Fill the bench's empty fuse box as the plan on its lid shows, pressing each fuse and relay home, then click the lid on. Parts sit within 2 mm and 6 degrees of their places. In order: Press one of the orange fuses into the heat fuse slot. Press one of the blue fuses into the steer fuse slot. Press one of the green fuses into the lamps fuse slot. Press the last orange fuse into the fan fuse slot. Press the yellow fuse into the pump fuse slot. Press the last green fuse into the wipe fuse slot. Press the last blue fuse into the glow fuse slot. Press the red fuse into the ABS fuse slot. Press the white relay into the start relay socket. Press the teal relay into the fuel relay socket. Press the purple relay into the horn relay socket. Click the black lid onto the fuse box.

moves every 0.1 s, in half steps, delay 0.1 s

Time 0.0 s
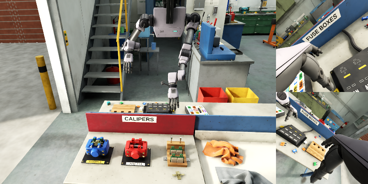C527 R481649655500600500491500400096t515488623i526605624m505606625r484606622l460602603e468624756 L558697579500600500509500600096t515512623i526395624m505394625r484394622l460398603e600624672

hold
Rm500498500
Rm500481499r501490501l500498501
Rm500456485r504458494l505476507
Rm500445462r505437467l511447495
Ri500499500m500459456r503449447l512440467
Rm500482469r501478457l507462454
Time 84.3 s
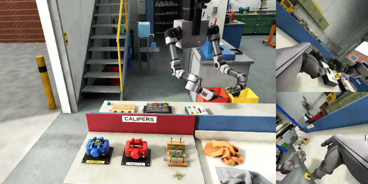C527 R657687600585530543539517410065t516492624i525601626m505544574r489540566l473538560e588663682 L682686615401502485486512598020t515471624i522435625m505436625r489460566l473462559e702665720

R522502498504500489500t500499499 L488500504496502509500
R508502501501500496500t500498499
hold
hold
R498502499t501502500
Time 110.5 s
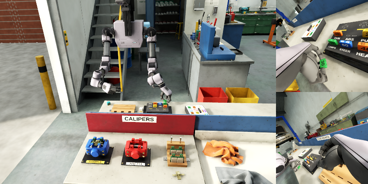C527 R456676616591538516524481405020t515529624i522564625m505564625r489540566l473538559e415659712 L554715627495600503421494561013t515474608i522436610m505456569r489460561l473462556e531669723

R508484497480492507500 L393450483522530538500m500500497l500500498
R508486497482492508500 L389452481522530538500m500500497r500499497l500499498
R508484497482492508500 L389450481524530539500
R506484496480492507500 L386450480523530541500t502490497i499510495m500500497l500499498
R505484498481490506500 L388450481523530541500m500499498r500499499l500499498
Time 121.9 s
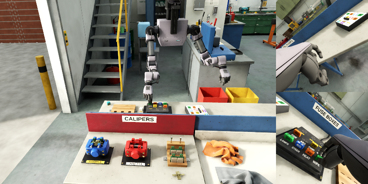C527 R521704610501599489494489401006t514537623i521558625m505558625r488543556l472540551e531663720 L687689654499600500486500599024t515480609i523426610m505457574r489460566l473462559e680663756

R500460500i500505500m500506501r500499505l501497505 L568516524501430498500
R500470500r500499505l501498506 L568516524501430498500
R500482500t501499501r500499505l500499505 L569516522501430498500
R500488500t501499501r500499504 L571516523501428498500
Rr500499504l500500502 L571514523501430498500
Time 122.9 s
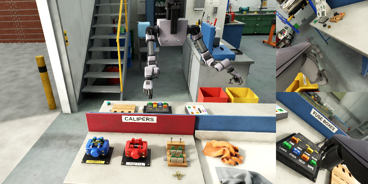C527 R521694611501599489494489401020t515529625i522564625m505564625r489540566l473538559e531663719 L723697665499600499402499518024t515480609i523426610m505457574r489460566l473462559e682661750

L567514521502432501500
L561512519500438500500
L546508515501454498500
L528506511503470499500
L513504505502486501500
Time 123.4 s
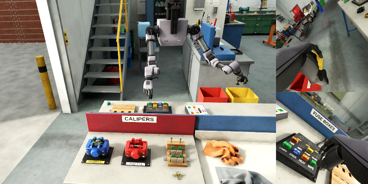C527 R521694610501599489494489401020t515529625i522564625m505564625r489540566l473538559e531663719 L738700670500600499407499464024t515480609i523426610m505457574r489460566l473462559e685656739

L504502501500496500500
hold
hold
hold
hold
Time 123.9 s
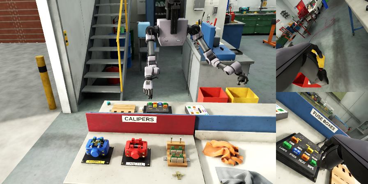C527 R521694611501599489494489401020t515529625i522564625m505564625r489540566l473538559e531663719 L740700671500600499409499458024t515480609i523426610m505457574r489460566l473462559e685656737

B501498498
B505494492
B511488482
B517481472
B522474462
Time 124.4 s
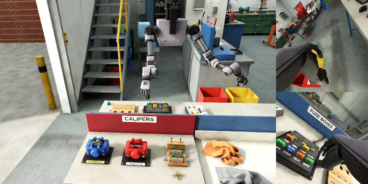C527 R513694610500599489491489401020t515529625i522564625m505564625r489540566l473538559e528663718 L734700663500600499408500461024t515480609i523426610m505457574r489460566l473462559e682656733

B527468453
B532462445
B535457438
B538453432
B542448426
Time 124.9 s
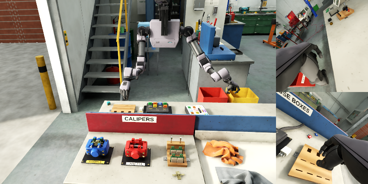C527 R466694611498599489473489404020t515529625i522564625m505564625r489540566l473538559e503663714 L693700622500600500402500479024t515480609i523426610m505457574r489460566l473462559e657656702

B544445422
B545442418
B545442417
B546442417
B546442417
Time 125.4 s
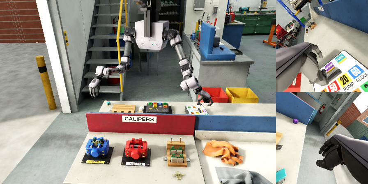C527 R396694629495599490447489416020t515529625i522564625m505564625r489540566l473538559e461663718 L616700576500600500400500507024t515480609i523426610m505457574r489460566l473462559e606656663

B545443420
B543446423
B540449427
B538453432
B534458439
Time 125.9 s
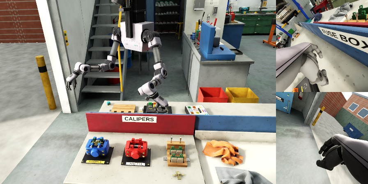C527 R334694666493599492426489434020t515529625i522564625m505564625r489540566l473538559e422663733 L531700553500600500406500535024t515480609i523426610m505457574r489460566l473462559e545656640

B531463446
B527468453
B522475463
B516481472
B511487481
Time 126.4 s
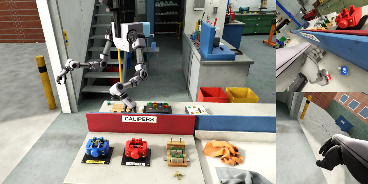C527 R303694696492599493415489448020t515529625i522564625m505564625r489540566l473538559e399663749 L478700551500600500414500550024t515480609i523426610m505457574r489460566l473462559e503656634

B506494490
hold
R503502497
hold
hold
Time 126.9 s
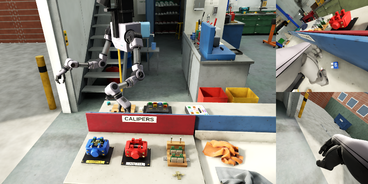C527 R300694701491599494414489450020t515529625i522564625m505564625r489540566l473538559e395663752 L471700552499600500415500552024t515480609i523426610m505457574r489460566l473462559e495656634

hold
hold
L501520492494500504500
L500542483490500509500
L502558479488500510500
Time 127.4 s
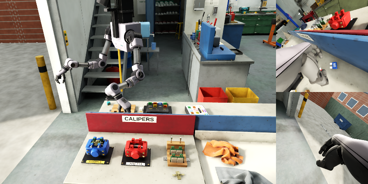C527 R299694701491599494414489450020t515529625i522564625m505564625r489540566l473538559e395663752 L470703550497600497415499553024t515480609i523426610m505457574r489460566l473462559e495656634

L502560479488500510500
L502556484490500509500
L501544492
L499544497497502501500
L498548499
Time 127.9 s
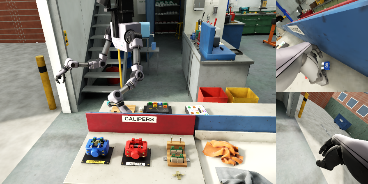C527 R299694701491599494414489450020t515529625i522564625m505564625r489540566l473538559e395663752 L470717546491599490415497553024t515480609i523426610m505457574r489460566l473462559e494657636

L500542500
L500526500
L500512500
hold
hold
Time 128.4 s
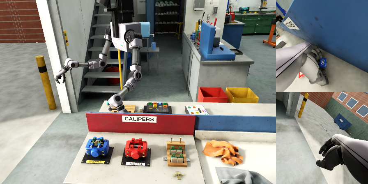C527 R299694701491599494414489450020t515529625i522564625m505564625r489540566l473538559e395663752 L470724546491599490415498553024t515480608i523427609m505457574r489460566l473462559e490658637

Lt501498500i500501501
Lt500495500i499504501
hold
Li500505500
Lt500498500i499505500
hold
Lt500502500i500501500
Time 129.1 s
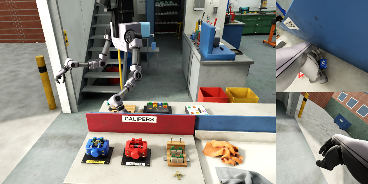C527 R299694701491599494414489450020t515529625i522564625m505564625r489540566l473538559e395663752 L470724546491599490415498553016t515475608i523433609m505457574r489460566l473462559e490658637

Lt501498499i500503499m500500498r500500498l500500499
Lt501493498i500506497m500500497r500500497l500500497
Lt501492498i500508497m500500497
Lt500490498i499509497m500500497r500500497
Lm500500497r500500497l500500498
Li499509497m500500497l500500498
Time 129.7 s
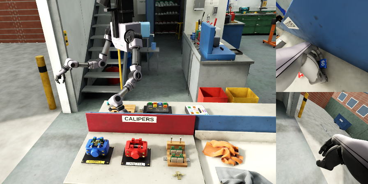C527 R299694701491599494414489450020t515529625i522564625m505564625r489540566l473538559e395663752 L470724546491599490416498553014t516475608i523435608m505457570r489460563l473462556e490658637

Lm500500497r500500497l500500498
Lm500500497l500499498
hold
Lt502491497m500500497r500499498l500499498
L503500503
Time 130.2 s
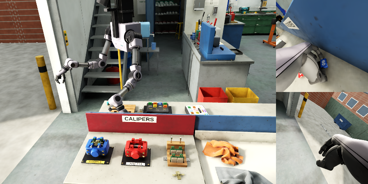C527 R299694701491599494414489450020t515529625i522564625m505564625r489540566l473538559e395663752 L470724546491599490415497553013t515474608i523435609m505456566r489460559l473461553e490658637

L502494505
L502474511i499509496m500499499r500499499l500499499
L496454516500502500500t501494498i499507497r500499499
L476440519501518498500t501495499i500506498m500499499r500499499l500499499
L452434520502538494500t501494498r500499499
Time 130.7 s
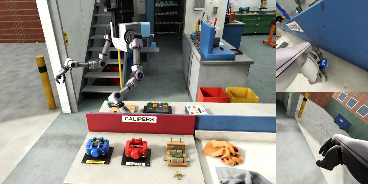C527 R299694701491599494414489450020t515529625i522564625m505564625r489540566l473538559e395663752 L470717549491599490416498555014t515474608i523435609m505456563r488458556l472460551e494659638

L428426522503556493500t501493498i499507497
L414420523504568491500t501492497i499509496
L407418525504572491500t501491497
L408420523504572491500
L410424522504570491500t502491497
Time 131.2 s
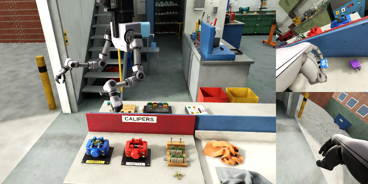C527 R299694701491599494414489450020t515529625i522564625m505564625r489540566l473538559e395663752 L450698555495600496457501590014t515474608i523435609m505455563r488457556l472460551e496661641

L419430521504564491500
L438446517504548495500t502493498i500508497
L460464510503532497500t501496499i500505498
L481484504
L494494500500506500500t501497499i500504498
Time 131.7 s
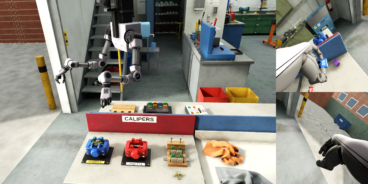C527 R299694701491599494414489450020t515529625i522564625m505564625r489540566l473538559e395663752 L434683559500600500499500600014t515474608i523435609m505455563r488457556l472460551e489660640

L500500500m500500501
Lr500500501
hold
B497503504
B492508510
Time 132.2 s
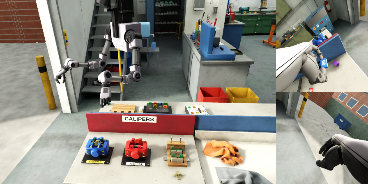C527 R299694701491599494414489450020t515529625i522564625m505564625r489540566l473538559e395663752 L434683559500600500500500600014t515474608i523435609m505455563r488457556l472460551e489660640

B486515518
B481521525
B476527533
B470532540
B466536545
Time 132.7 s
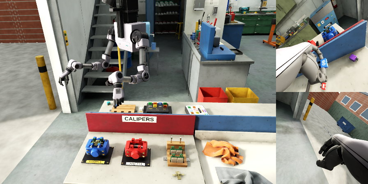C527 R316694684492599493419489443020t515529625i522564625m505564625r489540566l473538559e405663744 L462683554500600500491500600014t515474608i523435609m505455563r488457557l472460551e507660639

B461541550
B456545556
B453548560
B452549563
B450551565
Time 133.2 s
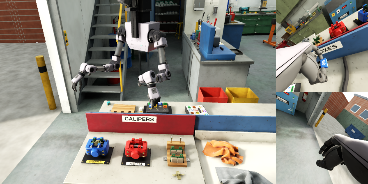C527 R360694651494599492431490428020t515529625i522564625m505564625r489540566l473538559e434663728 L529683552500600500472500596014t515474608i523435609m505455563r488457557l472460551e553660644

B448552567
B446554568
B447553567
B448552567
B449551566
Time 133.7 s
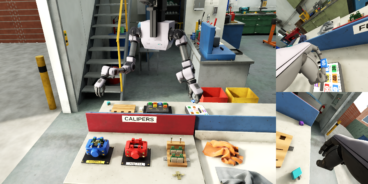C527 R421694624495599490450489414020t515529625i522564625m505564625r489540566l473538559e475663716 L608683568499600500450500587014t515474608i523435609m505455563r488457557l472460551e610660663

B451549563
B454547559
B458543554
B462540550
B468535543
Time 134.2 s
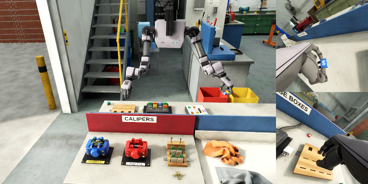C527 R480694613498599490470490405020t515529625i522564625m505564625r489540566l473538559e513663714 L675683598500600500433500574014t515474608i523435609m505455563r488457557l472460551e658660692

B472530538
B477525531
B482519524
B488513516
B494507508
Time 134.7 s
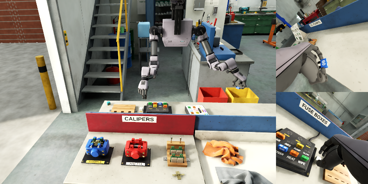C527 R512694611499599489481489402020t515529625i522564625m505564625r489540566l473538559e536663717 L707683619500600500425500566014t515474608i523435609m505455563r488457557l472460551e682660713

hold
hold
hold
hold
hold
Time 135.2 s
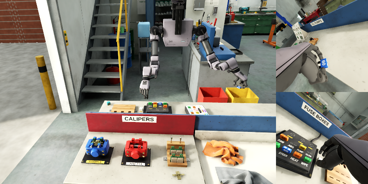C527 R514694611499599489482489402020t515529625i522564625m505564625r489540566l473538559e538663717 L709683620500600500424500565014t515474608i523435609m505455563r488457557l472460551e684660715

hold
R516496502498492495500 L475502499503504508500
R535494503494484489500 L446506496507510515500
R554490504490476481500 L409510493510518523500
R569490505488468476500 L385514493512522530500t500497499l500500501
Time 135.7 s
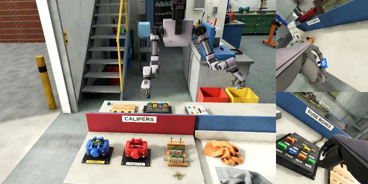C527 R519693612505599487488487402020t515529625i522564625m505564625r489540566l473538559e538663718 L702684620493600503428493569014t515474608i523435609m505455563r488457557l472460551e682660714

R577488506485464473500 L371514491514524535500
R580488505485464471500 L369514491516524536500t500496499i500505498
R580488505485464471500 L369514491516526536500t500494498i500506497r500500499
R578486504485462471500 L371516491514524535500t500493498i499507497m500500499l500500499
R580488505484462470500 L371516491514524535500t501492498i500508497
